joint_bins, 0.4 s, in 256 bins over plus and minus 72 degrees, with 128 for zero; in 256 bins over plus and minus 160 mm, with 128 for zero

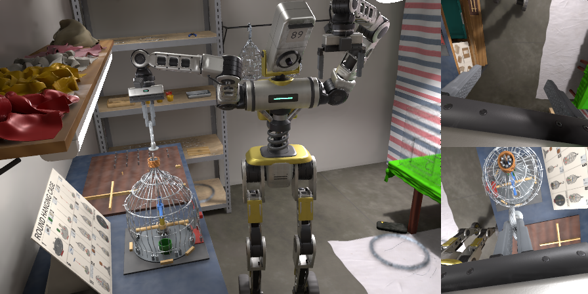R joints 122 -6 83 90 -109 -101 81, 371 -485 400, 23 5 -97, 21 -98 0, 9. L joints 158 20 -126 75 -30 105 -138, 378 135 531, 0 0 -100, 0 100 0, 110. Torso joints 484. Base. Camera 1556 -231 791, -92 -2 -38, 0 100 -6

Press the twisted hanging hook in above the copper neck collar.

129 131 132 89 135 121 165 1 128 128 128 128 128 128 128 255 128 128 128 128
